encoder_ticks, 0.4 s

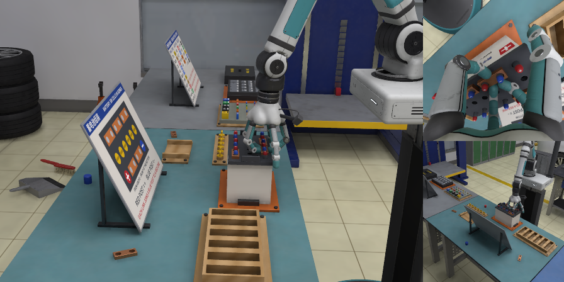R joints -14 26 129 1 22 17, 458 103 138, 5 2 -100, 100 -6 5, 19, tips 0 -20 132, 89 -29 145, 10 14 132, -10 13 132, -100 -33 140. Torso joints 774. Base. Camera 662 1506 684, -4 -94 -34, -100 4 1
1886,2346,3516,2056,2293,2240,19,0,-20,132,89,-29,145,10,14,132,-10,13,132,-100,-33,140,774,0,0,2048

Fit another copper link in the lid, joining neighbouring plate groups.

1886,2345,3516,2059,2294,2233,22,0,-22,132,89,-29,145,10,15,132,-10,14,132,-102,-34,138,774,0,0,2048
